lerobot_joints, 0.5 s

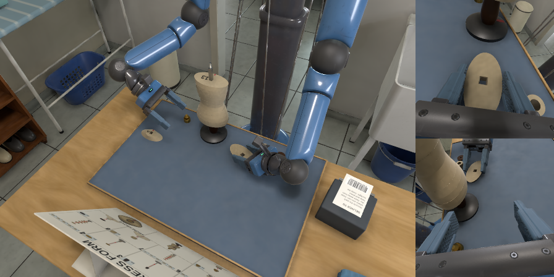R joints 22 3 82 53 -105 74, 422 -164 129, 0 83 -55, 100 0 -1, 89. L joints 6 15 45 49 -94 50, 394 78 29, -32 -79 -53, -93 37 0, 56. Torso joints 835. Base. Camera 930 278 821, -53 -33 -78, -48 88 -5
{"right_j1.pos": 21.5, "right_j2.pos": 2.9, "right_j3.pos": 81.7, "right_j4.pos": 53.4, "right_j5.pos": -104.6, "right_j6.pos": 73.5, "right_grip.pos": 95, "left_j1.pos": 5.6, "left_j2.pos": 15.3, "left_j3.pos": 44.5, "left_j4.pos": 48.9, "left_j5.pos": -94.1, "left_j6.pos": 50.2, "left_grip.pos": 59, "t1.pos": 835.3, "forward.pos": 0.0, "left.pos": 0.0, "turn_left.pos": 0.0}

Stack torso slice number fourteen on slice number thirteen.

{"right_j1.pos": 21.5, "right_j2.pos": 2.9, "right_j3.pos": 81.6, "right_j4.pos": 53.4, "right_j5.pos": -104.6, "right_j6.pos": 73.5, "right_grip.pos": 95, "left_j1.pos": 4.5, "left_j2.pos": 8.8, "left_j3.pos": 62.3, "left_j4.pos": 49.2, "left_j5.pos": -98.7, "left_j6.pos": 42.3, "left_grip.pos": 51, "t1.pos": 835.3, "forward.pos": 0.0, "left.pos": 0.2, "turn_left.pos": 0.0}
